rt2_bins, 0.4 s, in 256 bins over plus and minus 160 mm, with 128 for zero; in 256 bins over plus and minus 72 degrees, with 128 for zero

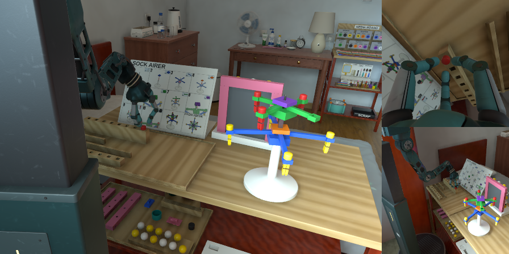R 503 -91 881, 7 -5 -100, -17 98 -6, 30, tips 0 -23 152, 20 12 152, -20 12 152. Base. Camera -529 -294 1340, 91 1 -42, 3 -100 3

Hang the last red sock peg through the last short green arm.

0 129 128 115 128 128 128 218 128 131 128 125 127 128 131 127 128 128 128 128
